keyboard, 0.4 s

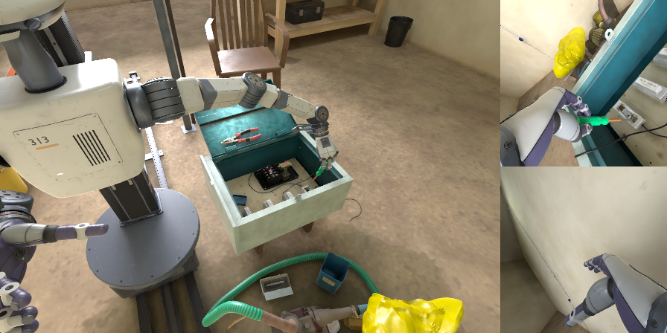R -216 277 127, 100 -1 -6, -6 -41 -91, 96, tips 15 -12 123, 21 106 124, 4 106 125, -13 107 122, -28 104 102. L 304 808 796, 18 98 6, -21 -2 98, 11, tips 14 -32 125, 24 -57 125, 6 -61 126, -10 -41 60, -22 -40 55. Base. Camera 1200, -2 71 70, 100 2 0

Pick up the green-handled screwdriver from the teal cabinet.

L> a29 r4 w1 k4 q1 j4 x11 index 0 -1 0 middle 0 -1 0 ring 1 0 1
